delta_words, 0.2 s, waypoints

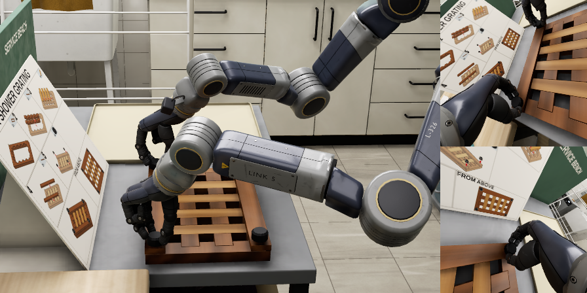R -126 615 1304, 0 100 0, -88 0 48, 23, tips 14 27 124, 23 66 125, 6 65 125, -10 41 57, -22 42 52. L -102 613 1000, 0 100 -1, 74 -1 -67, 22, tips 16 -28 124, 24 -66 125, 6 -65 125, -10 -42 57, -21 -41 52. Base. Camera 1545, 1 41 91, 100 -2 0

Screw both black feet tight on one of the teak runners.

R up 1 cw 25 close 14t503508498i500497499m500496499r499501499l500500499 L right 0 tipaway 1 cw 25 close 15t500491498i499504499m500504499r501500500l500500500 B500500500
